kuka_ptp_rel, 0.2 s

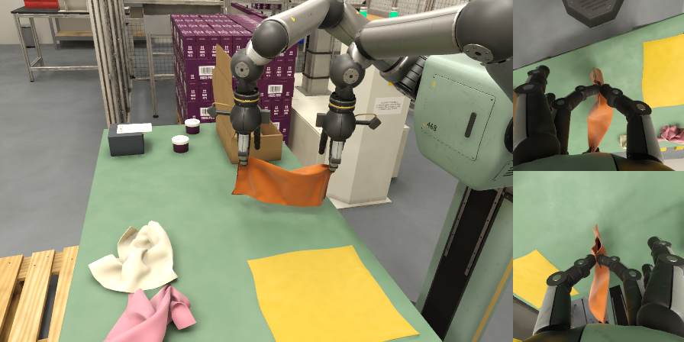R joints 124 12 -125 75 -75 38 -101, 616 -134 158, -1 -3 -100, -38 -93 3, 0, tips 0 -12 145, 23 78 145, 0 5 146, -23 78 145. L joints 128 6 -104 108 -66 33 83, 411 -52 161, -1 -3 -100, 37 93 -3, 0, tips 0 11 143, 23 -78 145, 0 -5 143, -23 -78 145. Torso joints 655. Base. Camera 836 689 587, -26 -84 -48, -96 27 4

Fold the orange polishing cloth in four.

R: PTP_REL {A1 2.19, A2 1.89, A3 -1.75, A4 4.14, A5 2.36, A6 0.72, A7 8.25}
L: PTP_REL {A1 0.75, A2 1.56, A3 -0.84, A4 1.35, A5 0.57, A6 0.43, A7 -6.00}
SET_torso({t1 -1.2})
